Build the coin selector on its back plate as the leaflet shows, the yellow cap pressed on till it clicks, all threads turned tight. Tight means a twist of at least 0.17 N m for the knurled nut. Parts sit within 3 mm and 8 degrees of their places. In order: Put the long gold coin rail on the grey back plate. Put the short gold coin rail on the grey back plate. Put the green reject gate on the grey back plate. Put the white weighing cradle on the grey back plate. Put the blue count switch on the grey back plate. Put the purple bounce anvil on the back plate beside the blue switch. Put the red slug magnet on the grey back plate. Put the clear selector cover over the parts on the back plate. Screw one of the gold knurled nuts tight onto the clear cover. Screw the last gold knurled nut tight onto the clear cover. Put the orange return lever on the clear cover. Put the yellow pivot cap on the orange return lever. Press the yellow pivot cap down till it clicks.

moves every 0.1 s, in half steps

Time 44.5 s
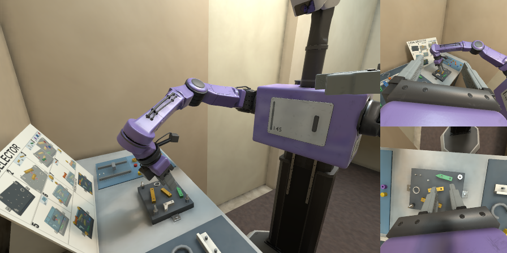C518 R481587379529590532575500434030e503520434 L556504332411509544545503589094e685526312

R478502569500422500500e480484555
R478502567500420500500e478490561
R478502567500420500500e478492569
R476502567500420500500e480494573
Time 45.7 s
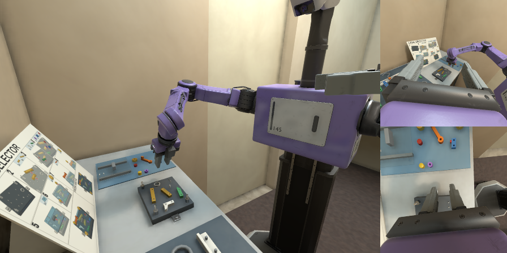C518 R469587413473590533578500562030e495524477 L556504332411509544545503589094e685526312

R478502569500422498500
R476502569500422500500
R476502567500422500500
R476502567500420500500
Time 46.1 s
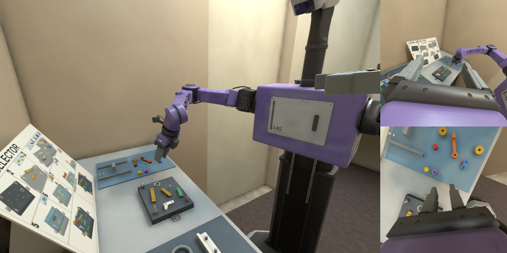C518 R465587425462591517542501591030e501530497 L556504332411509544545503589094e685526312

R478502567502420500500
R478502569502420500500
R478502567500420500500
R478504565500424500500
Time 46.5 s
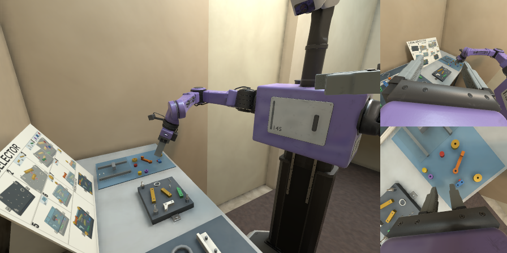C518 R462587436458591499497500600030e513536516 L556504332411509544545503589094e685526312

R480504561500428500500
R484512551500442500500
R489524534500458500500
R493536518500476500500
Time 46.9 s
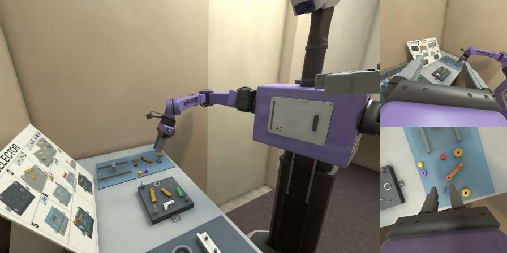C518 R459588445461591483462501592030e524540525 L556504332411509544545503589094e685526312

R496540508
R498536502
R500526500
hold
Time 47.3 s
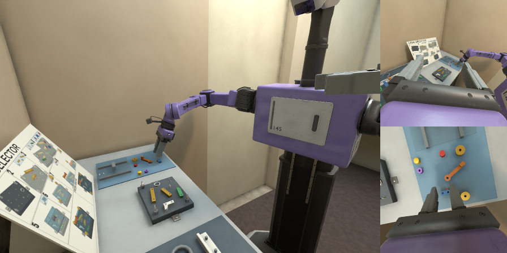C518 R458594446462591482457500590030e525540526 L556504332411509544545503589094e685526312

hold
hold
hold
R502512502500498500510
R504520504
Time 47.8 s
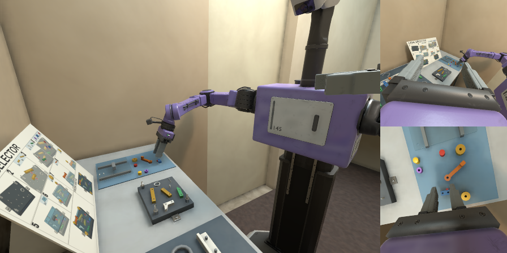C518 R458595446462591482457500590030e525540526 L556504332411509544545503589094e685526312

R504534504
R502538504
R502538502
R500530500
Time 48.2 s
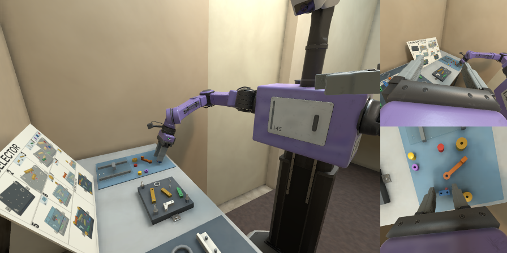C518 R459600447462591481457500590040e525541526 L556504332411509544545503589094e685526312

R500518500
R500510500
R500506500
hold
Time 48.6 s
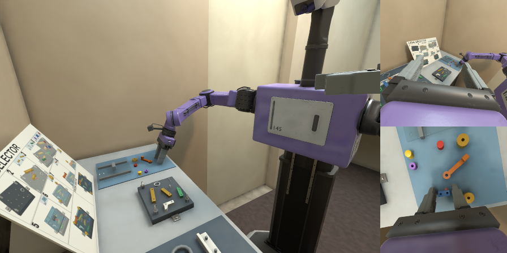C518 R459603447462591481457500590040e525541526 L556504332411509544545503589094e685526312

hold
R500502500
hold
R500502500500500500460
hold
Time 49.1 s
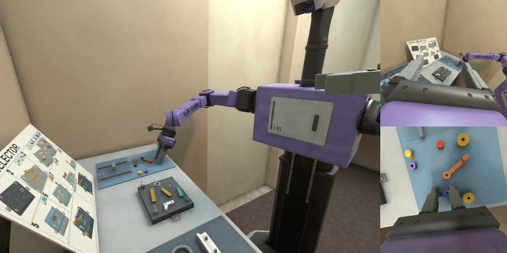C518 R459603447462591481457500590027e525541526 L556504332411509544545503589094e685526312

R500502500
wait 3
R500492500
R500480500
R502454496
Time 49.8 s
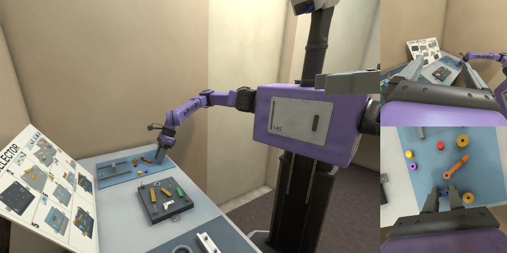C518 R459601447462591482457500590027e525541526 L556504332411509544545503589094e685526312

R506436486
R513426464500498500500
R524434439
R533456413502496500500
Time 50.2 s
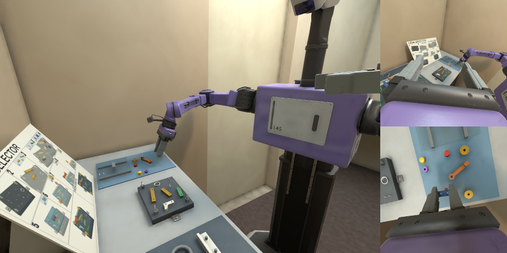C518 R460590442462591481456500590027e523540525 L556504332411509544545503589094e685526312

R539478399500496500500
R541496391500496500500
R542502389500496500500
R542504389500494500500
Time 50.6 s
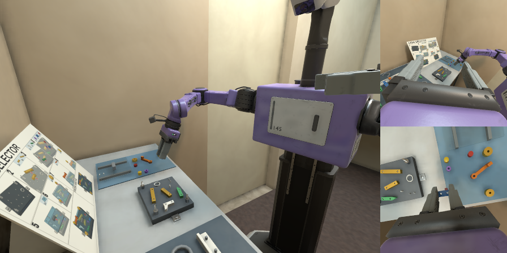C518 R467587424463591481454500589027e512535515 L556504332411509544544503590094e685526312

R543502391e437476420
R541502397498496500500e445482420
R537506407498496500500
R528518431
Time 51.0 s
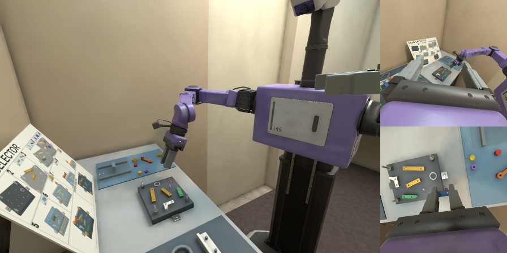C518 R474587406463591480452500588027e502532501 L556504332411509544544503590094e685526312

R519532455
R507542478
R502544492
R500534498
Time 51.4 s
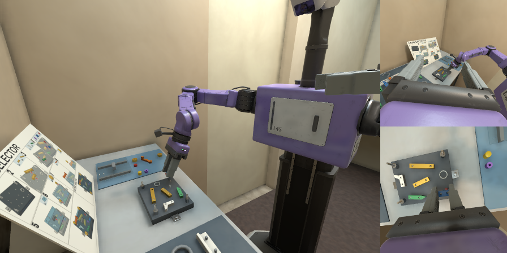C518 R476593400463591479451500587027e499532495 L556504332411509544545503589094e685526312

R500522500
hold
hold
hold
R502504502500498500500
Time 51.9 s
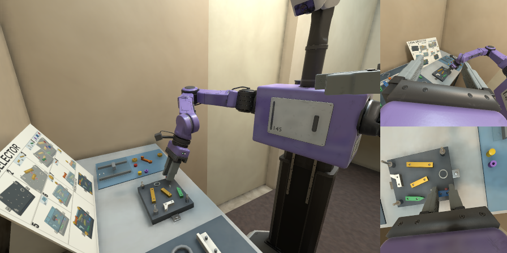C518 R476595400463591479451500587027e499532494 L556504332411509544545503589094e685526312

R502508504
R502512504
R500512502
R500512500
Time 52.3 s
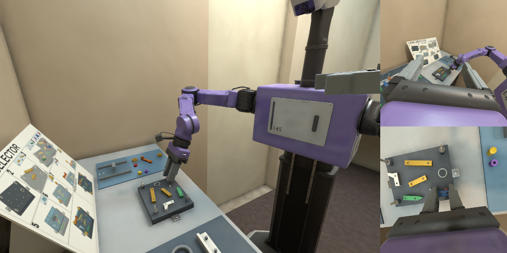C518 R477597401463591479450500587027e499533495 L556504332411509544545503589094e685526312

R500512498
R500514500
R500514500
hold
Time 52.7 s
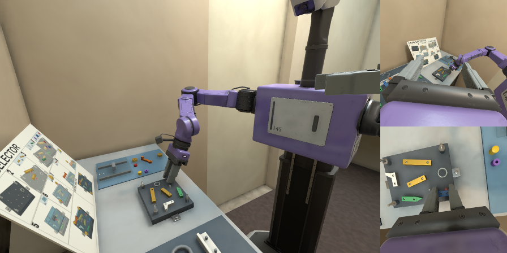C518 R477599401463591479450500587027e499533495 L556504332411509544545503589094e685526312

hold
hold
R500504500500500500510
R500504500500500500508
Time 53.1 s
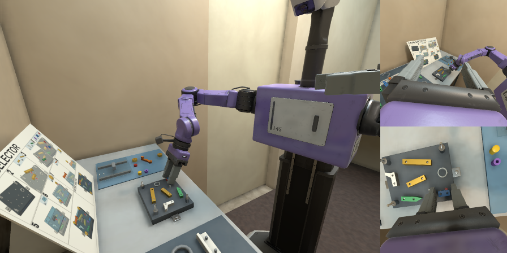C518 R477599401463591479450500587037e499533495 L556504332411509544545503589094e685526312

hold
hold
R500496500
R500486500
R496466504500498500500
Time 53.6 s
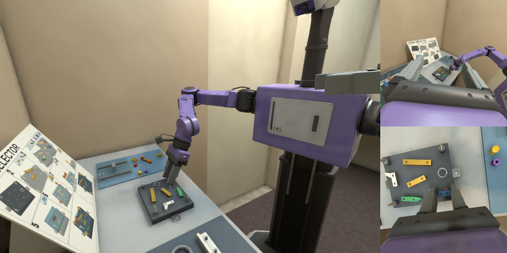C518 R477598401463591479450500587035e499533495 L556504332411509544545503589094e685526312

R486442512
R465436527500496500500
R439450548500496500500
R416474567500494500500
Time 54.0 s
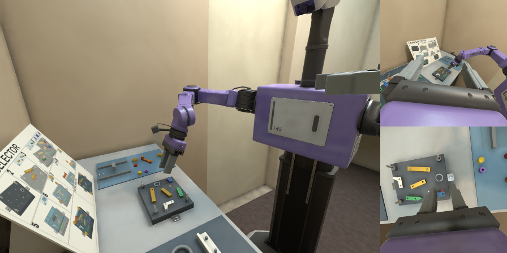C518 R473589403464591478449500586035e502531499 L556504332411509544545503589094e685526312

R402492579500494502500
R399500581500492502500
R406504575500492502500
R424510560498494502500
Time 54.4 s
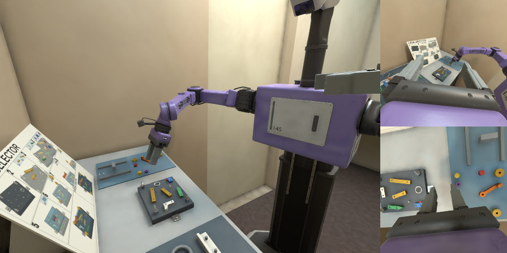C518 R455587418464590476445500584035e507533508 L556504332411509544545503589094e685526312

R445524544
R469534525500498502500
R486540512
R496536504
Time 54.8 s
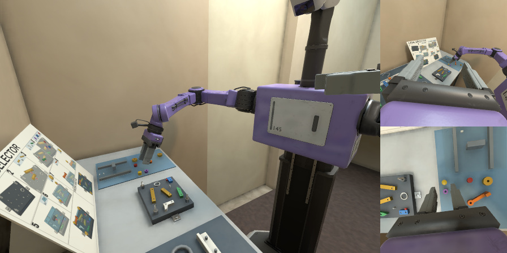C518 R448592423464590475443500582035e508535510 L556504332411509544545503589094e685526312

R500526500
R500514500
hold
R500504500
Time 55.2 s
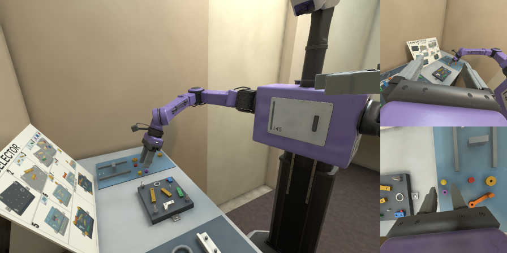C518 R448595423464590475443500582035e508535510 L556504332411509544545503589094e685526312

hold
hold
R500510500500500500493
R500520500
R500532500
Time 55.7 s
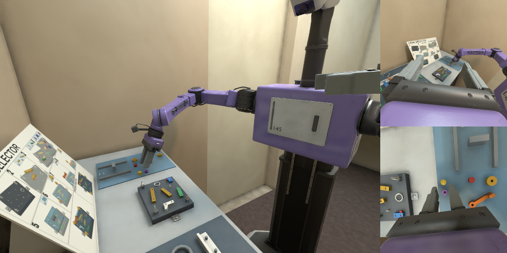C518 R448595423464590475443500582028e508535510 L556504332411509544545503589094e685526312

R500538498
R500536498
R500530498
R500520500
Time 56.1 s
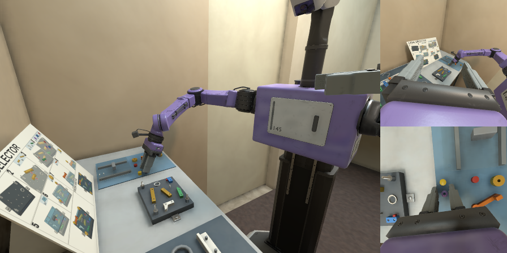C518 R448601423464590476443500582028e507535509 L556504332411509544545503589094e685526312

hold
hold
hold
R500502500500500500472
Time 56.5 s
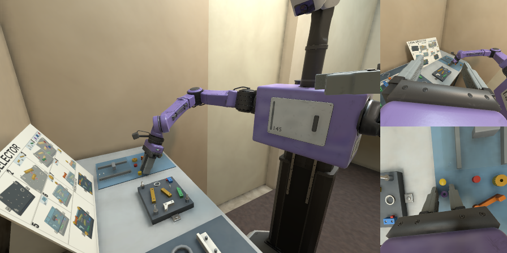C518 R448603423464590475443500582028e507536508 L556504332411509544545503589094e685526312

hold
hold
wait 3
R500494500
R502480500
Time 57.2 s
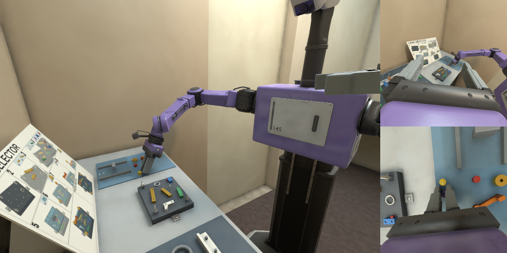C518 R448602423464590475443500582015e507536508 L556504332411509544545503589094e685526312

R504454496
R512434488
R529426469500498500500
R548434446500494500500e488490486
